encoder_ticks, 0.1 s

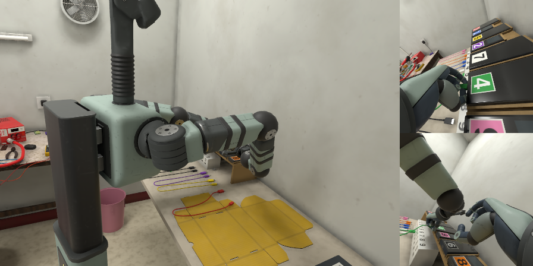R joints 103 18 16 88 -71 12 -54, 560 -2 217, 24 83 -50, 54 31 78, 13, tips 14 21 91, 14 58 91, 5 36 62, -8 34 56. L joints 87 -23 -21 27 53 -58 85, 655 216 103, 35 14 -93, 22 -97 -7, 0, tips 3 -37 86, 16 -49 91, 5 -38 53, -8 -36 47. Torso joints 747. Base. Camera -311 -718 647, 65 68 -33, 74 -67 8
3222,2258,2230,3048,1243,2188,1433,13,14,21,91,14,58,91,5,36,62,-8,34,56,3033,1792,1810,2351,2653,1392,3014,0,3,-37,86,16,-49,91,5,-38,53,-8,-36,47,747,0,0,2048

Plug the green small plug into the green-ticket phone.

3217,2257,2232,3039,1245,2185,1440,13,15,21,91,14,57,91,5,36,62,-8,34,56,3051,1801,1875,2370,2676,1466,2969,0,17,-56,74,21,-27,73,5,-38,53,-8,-36,48,747,0,0,2048
